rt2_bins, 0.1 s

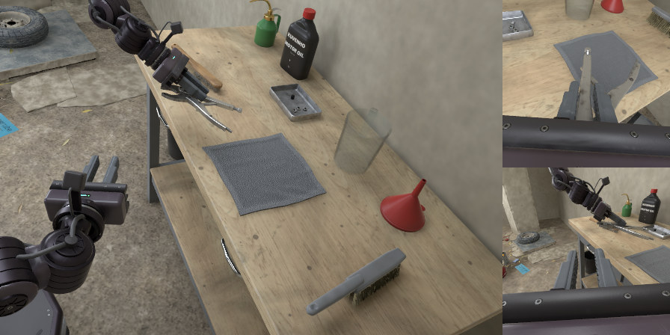R 441 141 1075, -34 93 -10, 93 35 8, 22. L 455 529 1000, 85 12 -52, 20 -97 10, 19. Camera 770 -289 1600, -13 72 -68, 93 33 17

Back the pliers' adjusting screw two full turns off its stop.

0 128 128 128 125 136 127 203 132 138 124 128 132 148 255
